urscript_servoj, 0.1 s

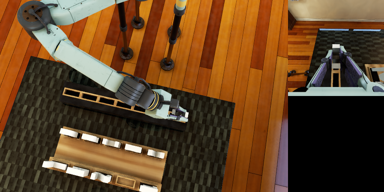R joints 53 92 -90 126 -70 47 -26, 600 244 835, -3 71 -70, 100 4 1, 17. Torso joints 581. Base. Camera 784 156 1745, -23 -6 -97, -27 96 1
servoj([0.9221, 1.6055, -1.5629, 2.2068, -1.2221, 0.8176, -0.4606])
rq_move(219)
set_torso([0.581])
set_base([0.000, 0.000, 0.0000])

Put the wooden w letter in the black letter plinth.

rq_move(195)
set_base([0.000, 0.000, -0.0001])
